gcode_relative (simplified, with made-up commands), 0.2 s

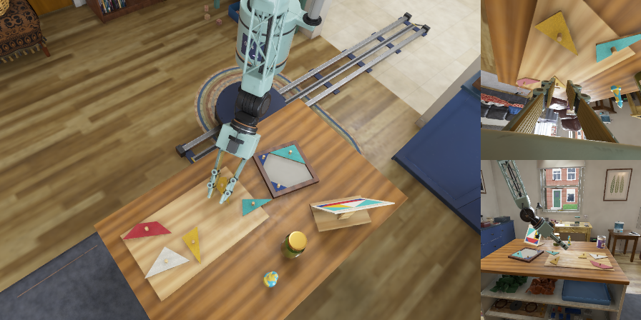R 915 309 114, 70 8 -71, -11 99 1, 32. Base. Camera 1285 527 1099, -46 -20 -86, -52 85 9

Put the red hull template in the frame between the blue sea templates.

G91 G1 X38.0 Y-29.4 Z0.3 A0.1 B-0.4 C-5.8 S31.8
